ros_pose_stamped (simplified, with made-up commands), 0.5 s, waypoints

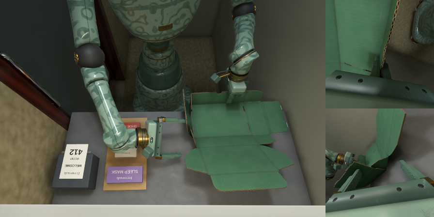R 573 -79 931, 17 93 -34, 77 -34 -54, 110. L 460 173 873, 23 -7 -97, -93 27 -24, 3. Base. Camera 761 -179 1597, -42 10 -90, 28 96 -2
right_pose: {position: {x: 0.5730, y: -0.0793, z: 0.9313}, orientation: {x: -0.756, y: -0.312, z: -0.312, w: 0.484}}
right_gripper: {position: 0.1100}
left_pose: {position: {x: 0.4598, y: 0.1727, z: 0.8731}, orientation: {x: -0.597, y: 0.793, z: -0.099, w: 0.070}}
left_gripper: {position: 0.0033}
base: {forward: 0.0000, left: 0.0000, turn_left: 0.000}

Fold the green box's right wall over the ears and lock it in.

right_pose: {position: {x: 0.5776, y: -0.0300, z: 0.9277}, orientation: {x: -0.738, y: -0.295, z: -0.324, w: 0.513}}
left_pose: {position: {x: 0.4646, y: 0.1702, z: 0.8732}, orientation: {x: -0.595, y: 0.804, z: -0.010, w: 0.001}}
left_gripper: {position: 0.0000}
base: {forward: 0.0001, left: 0.0000, turn_left: 0.000}
